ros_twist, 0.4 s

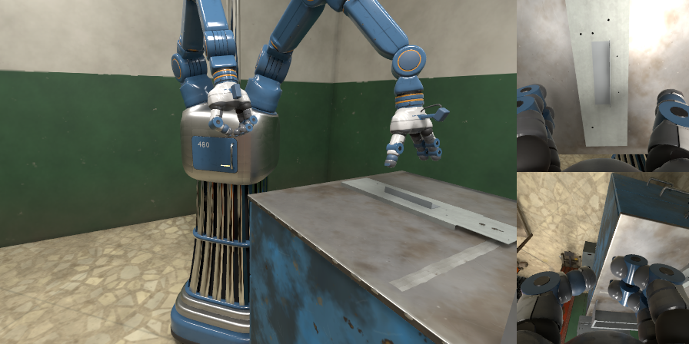R 442 196 174, 21 26 -94, -81 59 -1, 13, tips 0 -18 108, 15 17 109, -15 17 109. L 334 615 121, 11 15 -98, 71 -71 -3, 115, tips 0 72 115, 15 -70 117, -16 -70 117. Camera 1088 472 257, -92 -30 -26, -32 95 1

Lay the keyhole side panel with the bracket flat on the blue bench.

right_twist: {linear: {x: 0.000, y: 0.000, z: 0.000}, angular: {x: 0.00, y: 0.00, z: 0.00}}
right_gripper: {position: 0.013}
right_thumb: {thumb_x: 0.000, thumb_y: 0.000, thumb_z: 0.000}
right_index: {index_x: 0.000, index_y: 0.000, index_z: 0.000}
right_middle: {middle_x: 0.000, middle_y: 0.000, middle_z: 0.000}
left_twist: {linear: {x: -0.023, y: -0.035, z: 0.067}, angular: {x: 0.23, y: -0.15, z: 0.00}}
left_gripper: {position: 0.115}
left_thumb: {thumb_x: 0.000, thumb_y: 0.000, thumb_z: 0.000}
left_index: {index_x: 0.000, index_y: 0.000, index_z: 0.000}
left_middle: {middle_x: 0.000, middle_y: 0.000, middle_z: 0.000}
